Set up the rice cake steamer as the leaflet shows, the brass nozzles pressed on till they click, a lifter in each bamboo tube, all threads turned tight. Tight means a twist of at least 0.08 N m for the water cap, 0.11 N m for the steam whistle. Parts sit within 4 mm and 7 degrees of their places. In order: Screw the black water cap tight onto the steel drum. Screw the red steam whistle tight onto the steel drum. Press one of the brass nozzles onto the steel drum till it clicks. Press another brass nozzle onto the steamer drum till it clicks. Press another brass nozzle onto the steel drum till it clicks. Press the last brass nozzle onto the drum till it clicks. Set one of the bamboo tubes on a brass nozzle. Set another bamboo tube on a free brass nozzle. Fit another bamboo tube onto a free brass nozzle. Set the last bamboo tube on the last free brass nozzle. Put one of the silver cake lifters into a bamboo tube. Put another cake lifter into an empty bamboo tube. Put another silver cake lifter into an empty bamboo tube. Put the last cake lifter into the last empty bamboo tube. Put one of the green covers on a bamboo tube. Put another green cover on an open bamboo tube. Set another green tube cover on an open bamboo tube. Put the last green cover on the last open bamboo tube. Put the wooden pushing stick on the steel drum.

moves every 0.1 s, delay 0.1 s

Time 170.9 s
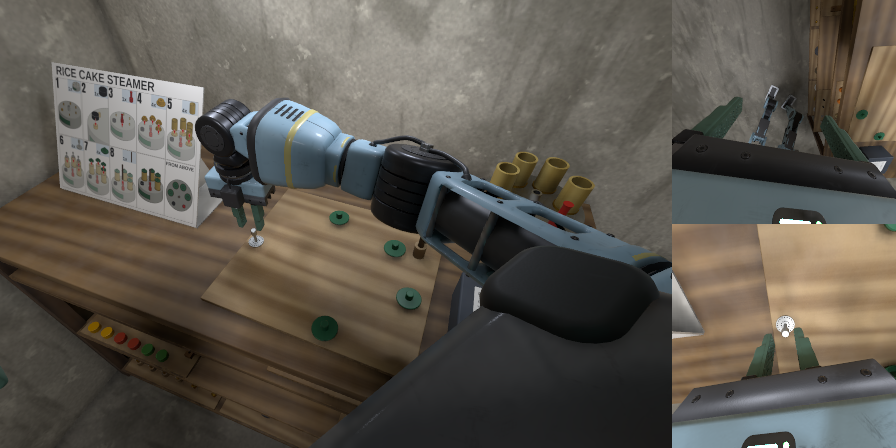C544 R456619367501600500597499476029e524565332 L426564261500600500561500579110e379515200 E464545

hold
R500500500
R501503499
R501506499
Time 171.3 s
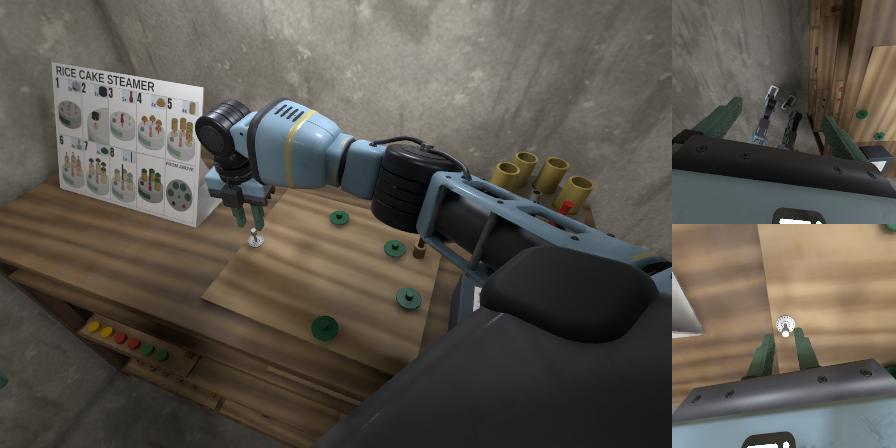C544 R456619367500600500597500476029e524565332 L426564261500600500561500579110e379515200 E464545

R501508499500500499500
R500509500
R500508500
R500505500
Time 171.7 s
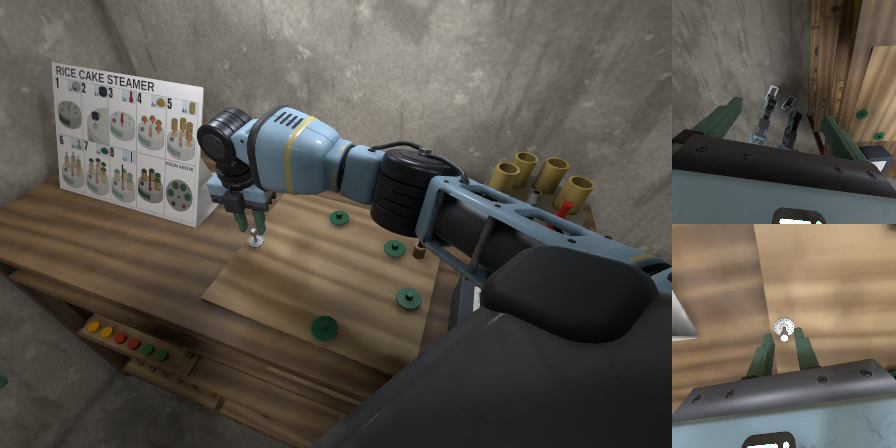C544 R456623367501600500597499476029e523566331 L426564261500600500561500579110e379515200 E464545

hold
hold
R500500500500500500480
hold
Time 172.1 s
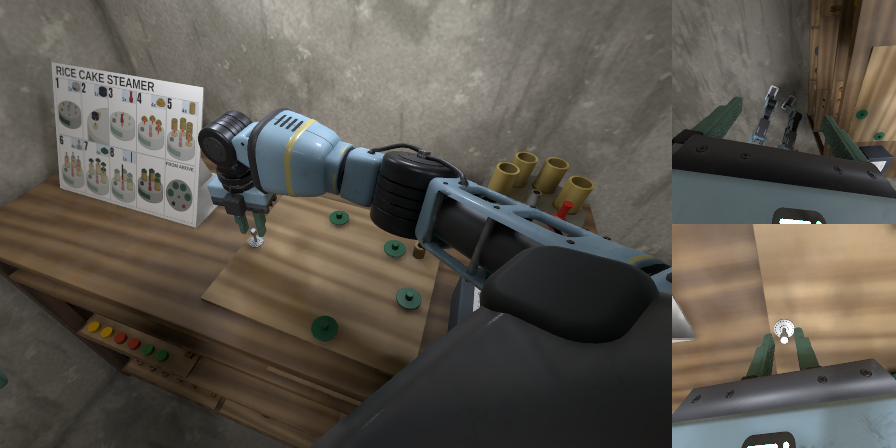C544 R456624367501600500597499476029e523567331 L426564261500600500561500579110e379515200 E464545

hold
hold
R500498500
R500492500500500500497
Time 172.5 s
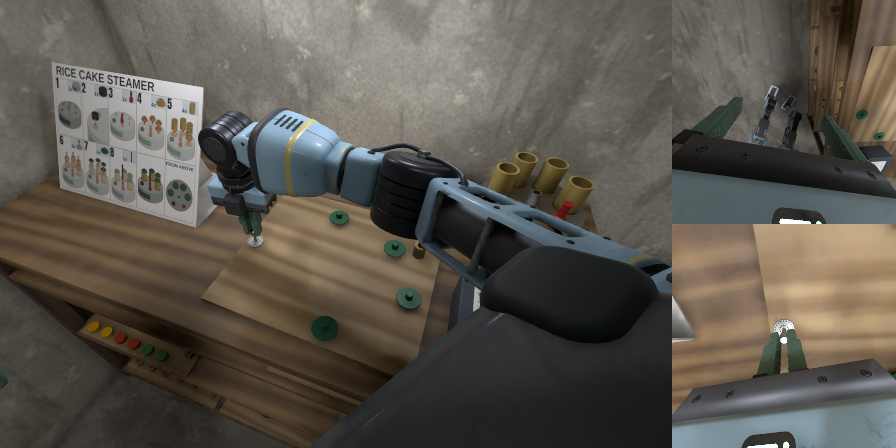C544 R456624367501600500597499476010e523567331 L426564261500600500561500579110e379515200 E464545

R503484500
R512476501
R523471503
R535470505e538490515
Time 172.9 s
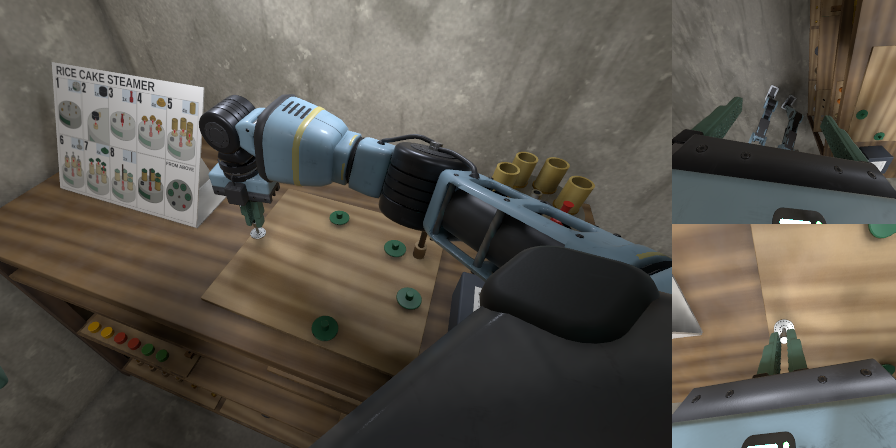C544 R459616368501600500597499476010e527565333 L426564261500600500561500579110e379515200 E464545

R544472507
R548475507
R550478507
R551480507
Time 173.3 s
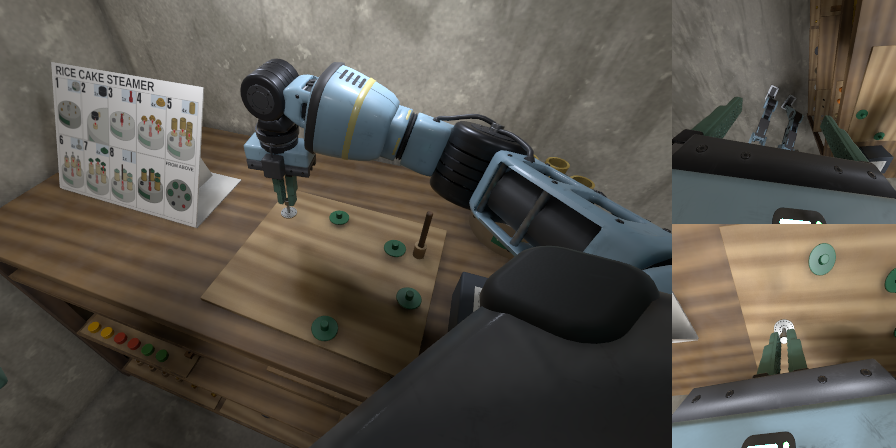C544 R478604370501600500597499476010e545561339 L427564261500600500561500579110e378515200 E464545

R551481507
R551483508
R552485508e546490496
R552486508
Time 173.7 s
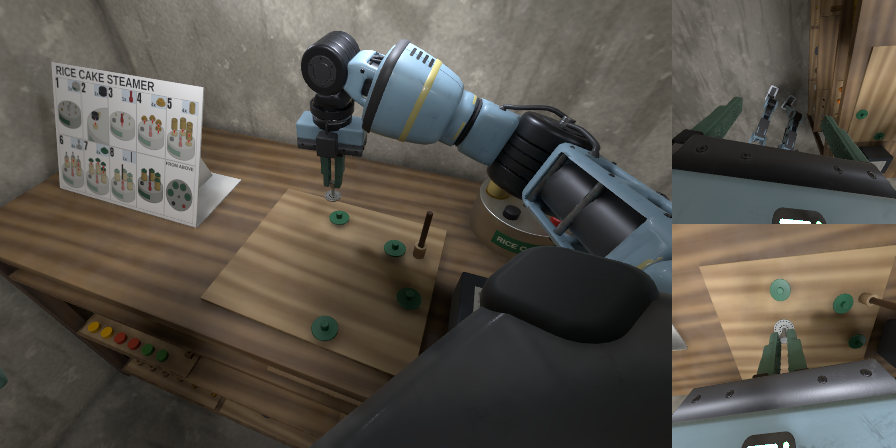C544 R500596374501600500597499476010e564559340 L427564261500600500561500579110e379515200 E464545

R552486508
R553488507
R553489507
R553489508
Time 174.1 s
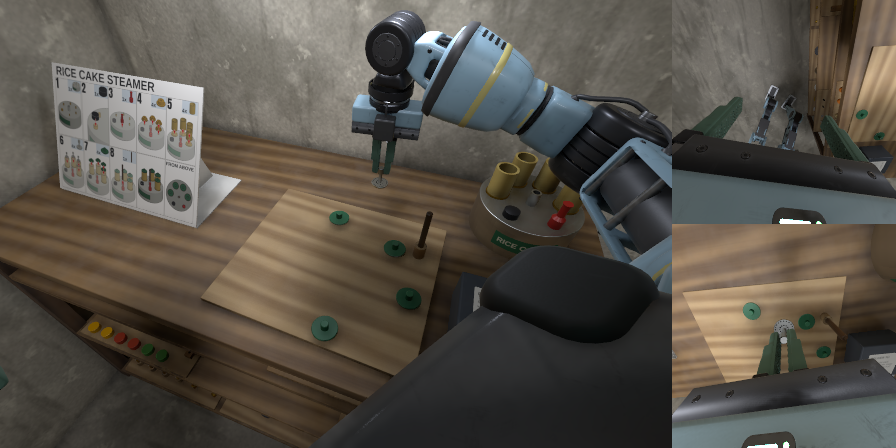C544 R523591377501600500597499476010e583555336 L426564261500600500561500579110e379515200 E464545

R553490508
R553491508
R553492508
R553493508
